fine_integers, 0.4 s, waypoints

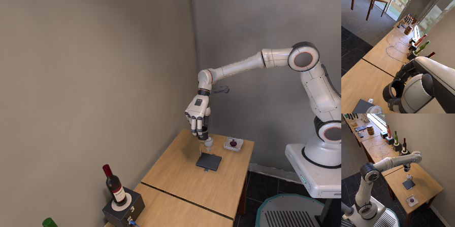R 638 -68 292, 2 0 -100, 48 88 1, 49, tips 21 27 177, 34 98 178, 9 97 178, -14 61 79, -31 59 72. Base. Camera 617 760 880, 18 -86 -48, -98 -12 -16
63837,-6755,29183,7745,30208,63,4946,2141,2710,17670,3404,9846,17799,916,9726,17785,-1444,6071,7940,-3103,5938,7185,0,0,0

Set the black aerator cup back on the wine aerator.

61015,-11796,28923,3576,31177,-90,3486,2540,6809,16570,3133,7872,17225,760,7770,17083,-1478,6113,7894,-3020,5903,7262,4,0,0
